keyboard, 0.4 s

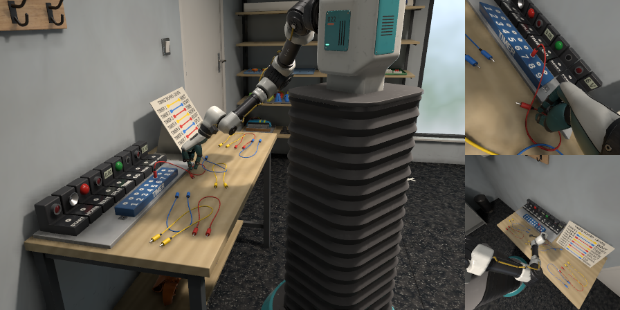R -176 550 1402, 1 100 -2, -99 0 -15, 0, tips 15 37 124, 16 55 126, 6 44 72, -10 40 64, -21 39 58. Base. Camera 1307, -1 34 94, 100 3 0

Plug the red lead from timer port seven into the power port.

> a5 f1 s4 k5 q6 l1 z14 thumb 0 -3 0 index 0 4 0 middle 0 0 1 ring 0 0 1
